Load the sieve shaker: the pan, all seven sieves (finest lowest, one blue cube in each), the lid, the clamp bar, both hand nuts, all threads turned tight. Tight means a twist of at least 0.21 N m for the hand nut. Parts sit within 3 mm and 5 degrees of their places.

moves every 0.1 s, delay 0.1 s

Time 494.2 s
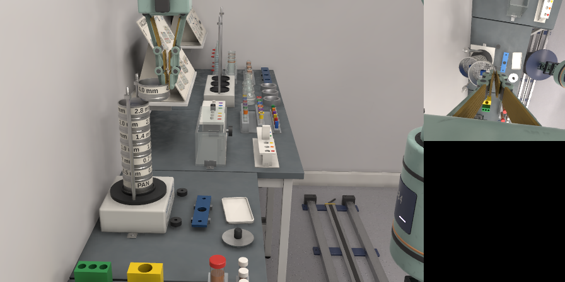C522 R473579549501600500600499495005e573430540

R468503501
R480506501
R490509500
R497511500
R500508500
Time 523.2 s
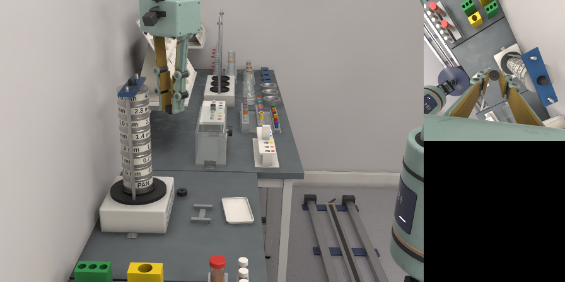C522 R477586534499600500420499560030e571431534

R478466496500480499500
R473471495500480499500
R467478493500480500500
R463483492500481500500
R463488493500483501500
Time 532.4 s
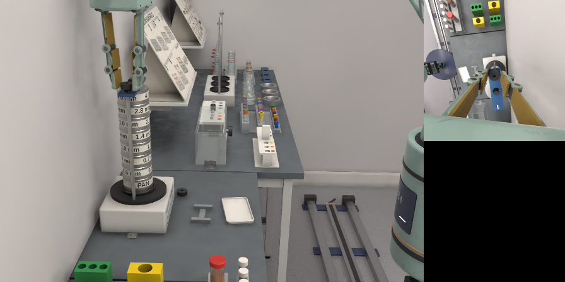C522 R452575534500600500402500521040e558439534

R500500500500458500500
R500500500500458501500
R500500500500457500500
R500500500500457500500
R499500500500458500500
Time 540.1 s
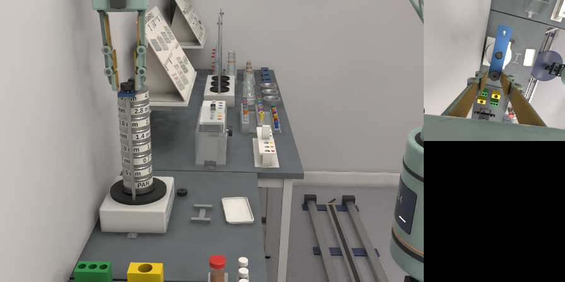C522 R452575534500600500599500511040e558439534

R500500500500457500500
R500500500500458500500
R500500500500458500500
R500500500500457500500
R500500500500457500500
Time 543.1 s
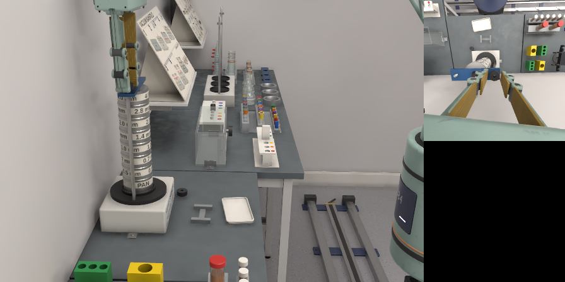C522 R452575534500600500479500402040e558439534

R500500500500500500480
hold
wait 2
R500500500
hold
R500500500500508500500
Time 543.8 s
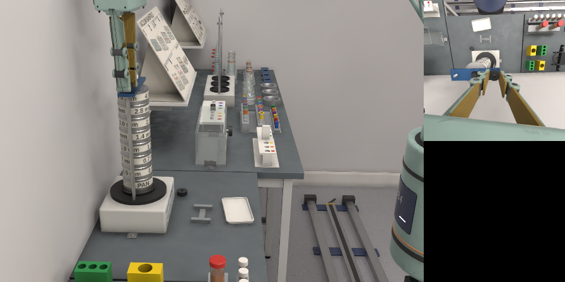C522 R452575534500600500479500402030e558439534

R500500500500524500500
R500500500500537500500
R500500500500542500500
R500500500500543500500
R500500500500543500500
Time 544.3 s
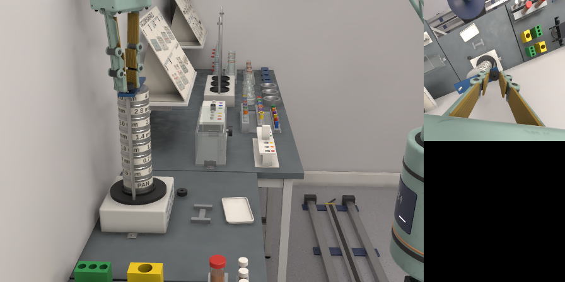C522 R452575534500600500438500422030e558439534

R500500500500543500500
R500500500500543500500
R500500500500543500500
R500500500500543500500
R500500500500543500500
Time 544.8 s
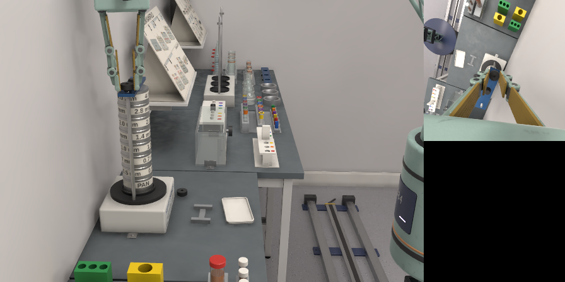C522 R452575534500600500401500488030e558439534

R500500500500542500500
R500500500500543500500
R500500500500543500500
R500500500500543500500
R500500500500543500500
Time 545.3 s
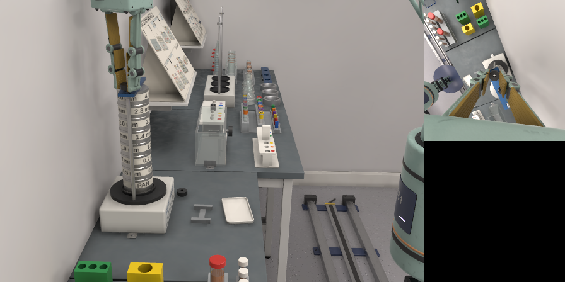C522 R452575534500600500421500562030e558439534

R500500500500543500500
R500500500500542500500
R500500500500543500500
R499500500500543500500
R499500500500543500500
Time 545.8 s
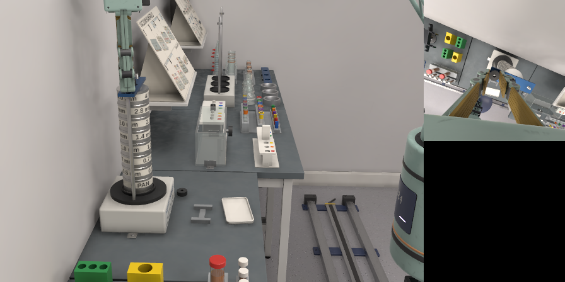C522 R452575534500600500488500599030e558439534

R499500500500542500500
R500500500500543500500
R500500500500543500500
R500500500500543500500
R499500500500542500500
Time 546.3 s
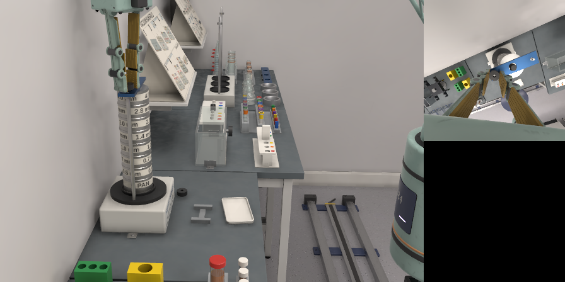C522 R452575534500600500561500579030e558439534

R499500500500542500500
R500500500500543500500
R500500501500543500500
R500500501500543500500
R500500500500543500500
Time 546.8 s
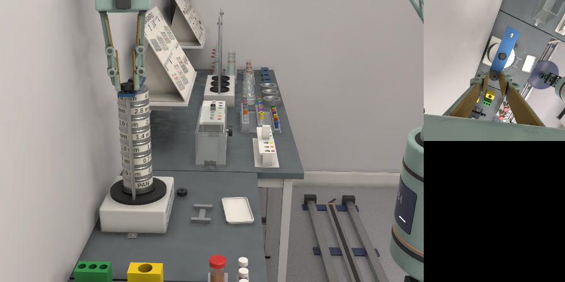C522 R452575534500600500599500513030e558439534

R500500500500543500500
R500500500500543500500
R500500501500543500500
R500500501500543500500
R500500501499543500500
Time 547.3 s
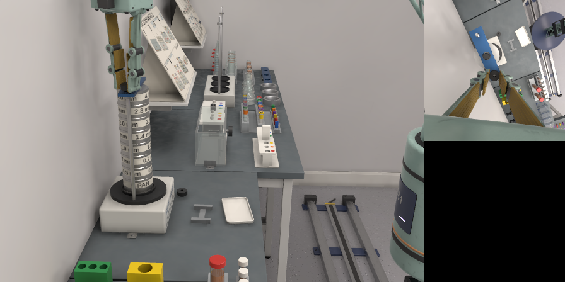C522 R452575534500600500579500439030e558439533

R500500500499542500500
R500500500500540500500
R500500500500527500500
R500500501500511500500
R500500501500502500500
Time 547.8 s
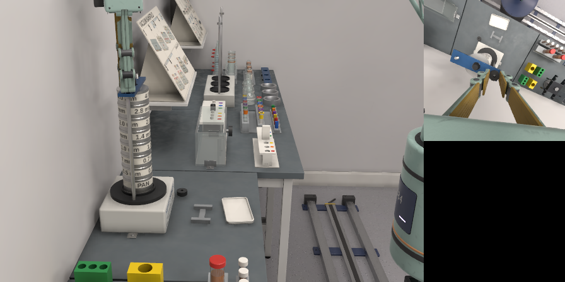C522 R452575534500600500522500403030e558439534

hold
R500500500500500500510
hold
hold
hold
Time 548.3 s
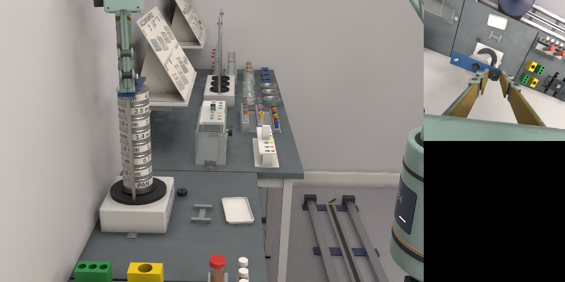C522 R452575534500600500520500402040e558439534

R500500500500498500500
R500500500500484500500
R500500500500468500500
R500500500500459500500
R500500500500457500500
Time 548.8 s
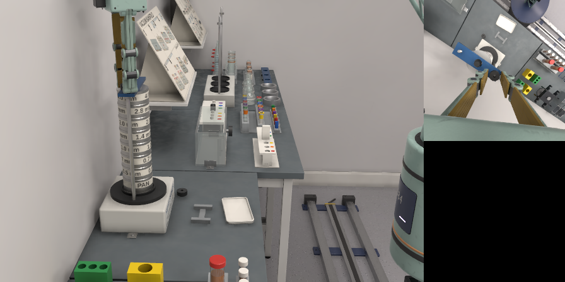C522 R452575534500600500549500413040e558439534

R500500500500457500500
R500500500500457500500
R500500500500457500500
R500500500500457500500
R500500500500457500500
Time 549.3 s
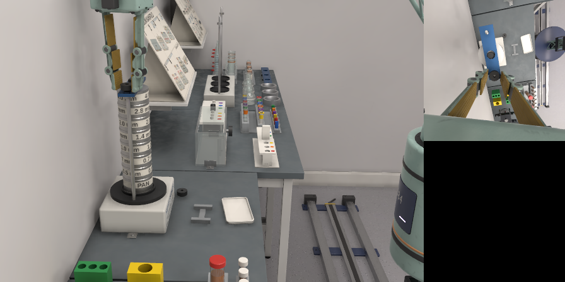C522 R452575534500600500596500473040e558439534

R500500500500457500500
R500500500500458500500
R500500500500458500500
R500500500500457500500
R500500500501457500500
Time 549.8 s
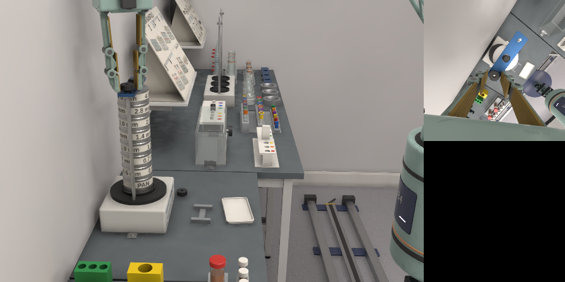C522 R452575534500600500588500548040e558439534

R500500500501457500500
R500500500500457500500
R500500500500458500500
R500500500500458500500
R500499499500457500500
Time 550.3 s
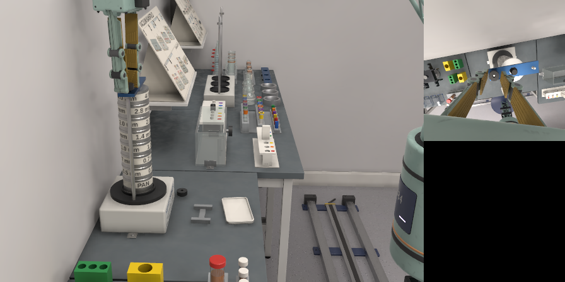C522 R452575534500600500528500596040e558439534

R500500500500457500500
R500500500500457500500
R500500500500457500500
R500500500500458500500
R500500500500458500500
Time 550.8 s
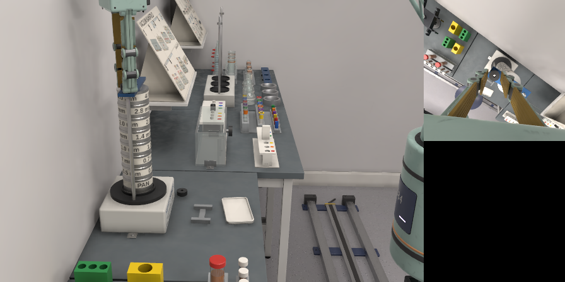C522 R452575534500600500452500588040e558439534

R500500500500457500500
R500500500500457500500
R500500500500457500500
R500500500500457500500
R500500500500457500500
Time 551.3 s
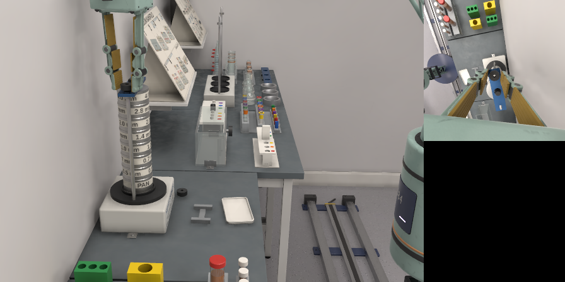C522 R452575534500600500404500529040e558439534

R500500500500458500500
R500500500500458500500
R500500500500457500500
R500500500500457500500
R500500500500458500500
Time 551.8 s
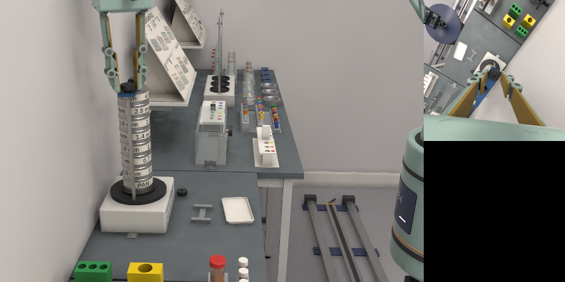C522 R452575534500600500412500453040e558439534

R500500500500458501500
R500500500500457501500
R500500500500457500500
R499500500500465500500
R500500500500482500500
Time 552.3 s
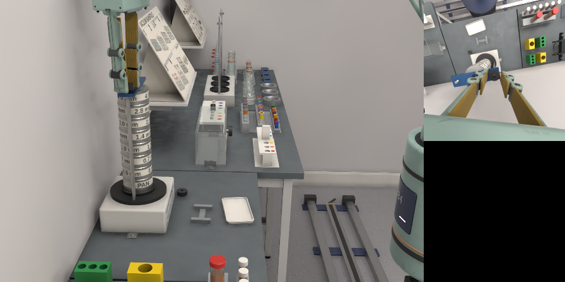C522 R452575534500600500470500405040e558439534

R501499501500495500500
R500500500
hold
hold
R500500500500500500481
hold
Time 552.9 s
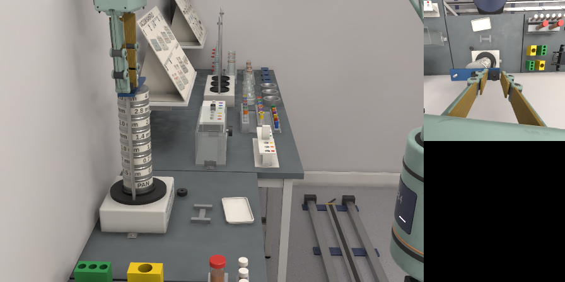C522 R452575534500600500479500402040e558439534

hold
hold
R500500500500502500500
R500500500500516500500
R500500500500532500500
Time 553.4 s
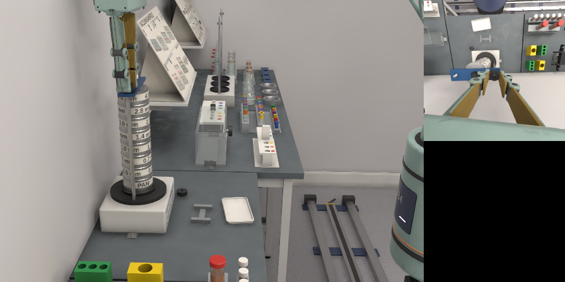C522 R452575534500600500478500402030e558439534

R500500500500541500500
R500500500500543500500
R500500500500543500500
R500500500500543500500
R500500500500543500500
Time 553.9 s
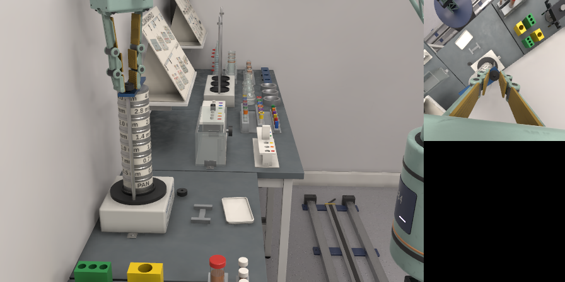C522 R452575534500600500421500439030e558439534

R500500500500543500500
R500500500500542500500
R500500500500542500500
R500500500500543500500
R500500500500543500500
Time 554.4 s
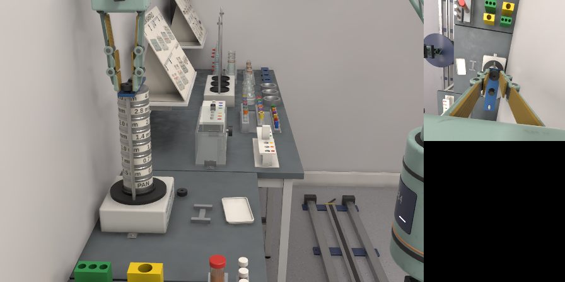C522 R452575534500600500401500512030e558439534

R500500500500543500500
R500500500500543500500
R500500500500543500500
R500500500500542500500
R500500500500543500500
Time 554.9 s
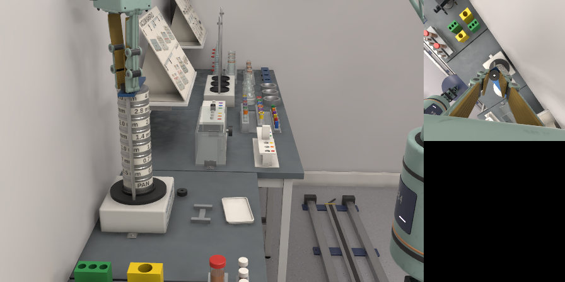C522 R452575534500600500438500578030e558439534

R500500500500543500500
R499500500500543500500
R499500500500543500500
R499500500500543500500
R500500500500542500500
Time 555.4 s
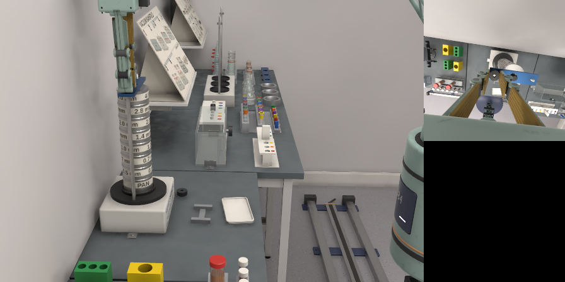C522 R452575534500600500511500599030e558439534

R500500500500542500500
R500500500500543500500
R500500500500543500500
R500500500500543500500
R500500500500543500500
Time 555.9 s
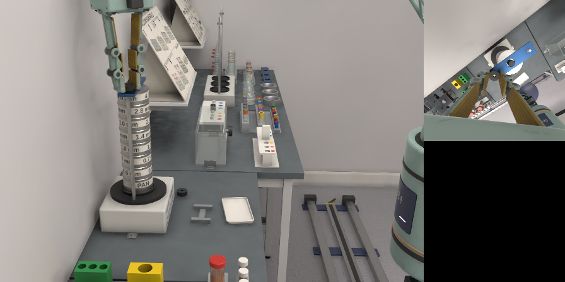C522 R452576534500600500578500563030e558439534

R500500500500543500500
R500500500500543500500
R500500501500542500500
R500500501500542500500
R500500500500543499500
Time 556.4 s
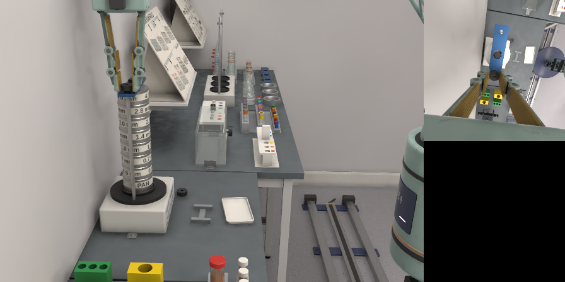C522 R452576534500600500599500490030e558439534

R500500500500543499500
R500500500500543500500
R500500500500543500500
R500500501500543500500
R500500501500543500500
